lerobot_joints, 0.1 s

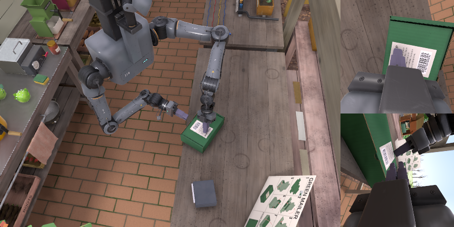R joints 12 16 -81 116 70 -28 -96, 421 41 130, 95 25 -17, 17 3 98, 9. L joints 90 34 -106 99 -46 -8 69, 557 65 105, 30 -38 -88, -95 -17 -26, 0. Torso joints 458. Base. Camera 995 -475 1408, -43 31 -85, 69 72 -9
{"right_j1.pos": 11.6, "right_j2.pos": 15.6, "right_j3.pos": -80.9, "right_j4.pos": 116.0, "right_j5.pos": 69.8, "right_j6.pos": -27.6, "right_j7.pos": -96.0, "right_grip.pos": 9, "left_j1.pos": 90.3, "left_j2.pos": 34.1, "left_j3.pos": -105.8, "left_j4.pos": 98.9, "left_j5.pos": -46.2, "left_j6.pos": -8.3, "left_j7.pos": 68.6, "left_grip.pos": 0, "t1.pos": 458.1, "forward.pos": 0.0, "left.pos": 0.0, "turn_left.pos": 0.0}

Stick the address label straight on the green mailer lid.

{"right_j1.pos": 8.3, "right_j2.pos": 18.8, "right_j3.pos": -78.0, "right_j4.pos": 123.2, "right_j5.pos": 68.8, "right_j6.pos": -27.5, "right_j7.pos": -100.2, "right_grip.pos": 42, "left_j1.pos": 90.4, "left_j2.pos": 35.1, "left_j3.pos": -105.6, "left_j4.pos": 103.1, "left_j5.pos": -46.8, "left_j6.pos": -10.7, "left_j7.pos": 70.9, "left_grip.pos": 0, "t1.pos": 458.0, "forward.pos": 0.0, "left.pos": 0.0, "turn_left.pos": 0.0}
